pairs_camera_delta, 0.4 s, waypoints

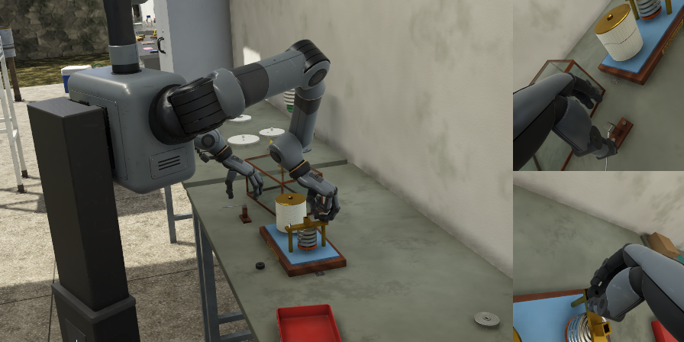R 192 125 1722, 6 94 34, 92 8 -37, 17, tips 16 27 123, 25 60 125, 6 59 125, -14 43 56. L -43 79 2003, 6 94 33, -98 0 18, 68, tips 17 -4 124, 27 -89 125, 6 -89 125, -16 -88 121. Base. Camera 837, -6 -94 -34

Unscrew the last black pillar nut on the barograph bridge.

R: position x=-2 y=-1 z=+1 rotation rx=-2.0 ry=-30.7 rz=-10.9 grip=-15 thumb thumb_x=+2 thumb_y=+21 thumb_z=-7 index index_x=-1 index_y=-11 index_z=-4 middle middle_x=+0 middle_y=-11 middle_z=-5 ring ring_x=+0 ring_y=+0 ring_z=+0 | L: position x=+0 y=+0 z=-1 grip=-1 thumb thumb_x=+0 thumb_y=+0 thumb_z=+0 index index_x=+0 index_y=-1 index_z=+0 middle middle_x=+0 middle_y=+0 middle_z=+0 ring ring_x=+0 ring_y=+0 ring_z=+0 | base forward=+0 left=+0 turn_left=+0.0
